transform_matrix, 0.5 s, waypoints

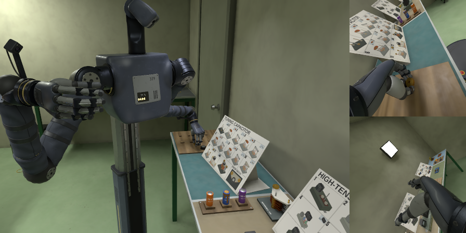R 423 -315 602, 32 95 -4, 95 -32 -1, 96, tips 15 -12 123, 21 106 124, 4 106 125, -13 107 122, -28 104 102. L -109 503 42, 0 0 -100, -98 18 0, 20, tips 15 -27 124, 24 -63 126, 6 -62 125, -10 -41 57, -22 -41 52. Base. Camera 939 -495 711, -75 58 -32, 62 79 0
right matrix: 0.026 0.947 0.321 0.423 0.031 -0.322 0.946 -0.315 0.999 -0.014 -0.038 0.602; gripper: 0.096; thumb: 0.015 -0.012 0.123; index: 0.021 0.106 0.124; middle: 0.004 0.106 0.125; ring: -0.013 0.107 0.122; little: -0.028 0.104 0.102
left matrix: -0.178 -0.984 -0.001 -0.109 -0.984 0.178 -0.004 0.503 0.004 0.001 -1.000 0.042; gripper: 0.020; thumb: 0.015 -0.027 0.124; index: 0.024 -0.063 0.126; middle: 0.006 -0.062 0.125; ring: -0.010 -0.041 0.057; little: -0.022 -0.041 0.052
base: 0.000 0.000 0.000

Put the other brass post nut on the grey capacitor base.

left matrix: -0.174 -0.984 0.025 -0.090 -0.985 0.174 0.017 0.500 -0.021 -0.022 -1.000 0.086; gripper: 0.005; thumb: 0.016 -0.041 0.120; index: 0.023 -0.056 0.124; middle: 0.006 -0.056 0.123; ring: -0.010 -0.043 0.056; little: -0.021 -0.041 0.052
